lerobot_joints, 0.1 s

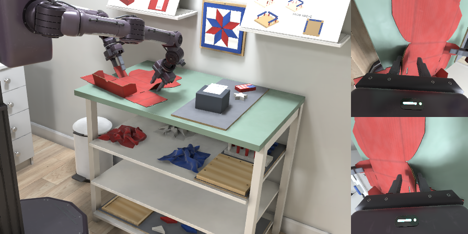R joints 79 16 -104 33 -60 40 112, 641 -118 28, -3 55 -84, 4 -84 -55, 40. L joints 78 29 -96 51 -58 30 120, 627 141 39, 3 -56 -83, 5 -83 56, 40. Torso joints 743. Base. Camera -592 -1503 730, 64 64 -42, 72 -69 4
{"right_j1.pos": 79.3, "right_j2.pos": 15.7, "right_j3.pos": -104.1, "right_j4.pos": 33.0, "right_j5.pos": -60.1, "right_j6.pos": 39.7, "right_j7.pos": 112.0, "right_grip.pos": 36, "left_j1.pos": 78.2, "left_j2.pos": 28.9, "left_j3.pos": -96.4, "left_j4.pos": 51.0, "left_j5.pos": -57.9, "left_j6.pos": 29.8, "left_j7.pos": 120.0, "left_grip.pos": 36, "t1.pos": 742.8, "forward.pos": 0.0, "left.pos": 0.0, "turn_left.pos": 0.0}

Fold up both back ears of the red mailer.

{"right_j1.pos": 78.4, "right_j2.pos": 16.0, "right_j3.pos": -104.8, "right_j4.pos": 29.6, "right_j5.pos": -59.2, "right_j6.pos": 46.0, "right_j7.pos": 109.8, "right_grip.pos": 36, "left_j1.pos": 76.1, "left_j2.pos": 30.2, "left_j3.pos": -95.1, "left_j4.pos": 49.8, "left_j5.pos": -56.0, "left_j6.pos": 32.7, "left_j7.pos": 118.3, "left_grip.pos": 37, "t1.pos": 743.0, "forward.pos": -0.1, "left.pos": 0.1, "turn_left.pos": 0.0}
